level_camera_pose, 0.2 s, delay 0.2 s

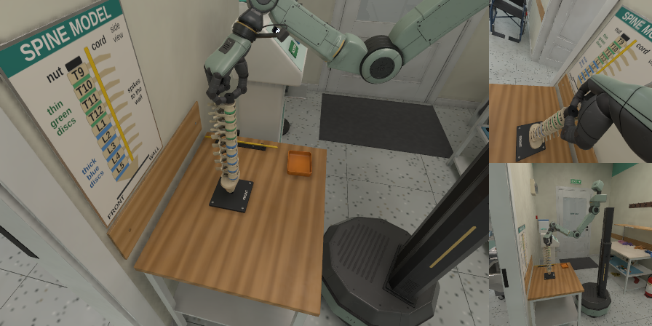R -47 407 655, 0 100 -1, -81 0 -59, 9, tips 22 36 128, 24 76 130, 8 52 83, -13 49 74. Base. Camera 825, -1 71 71, 100 1 0
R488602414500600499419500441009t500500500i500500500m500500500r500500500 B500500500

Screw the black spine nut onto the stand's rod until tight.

R489602414500600500400500499000t501510497i501491496m500500495r500502495
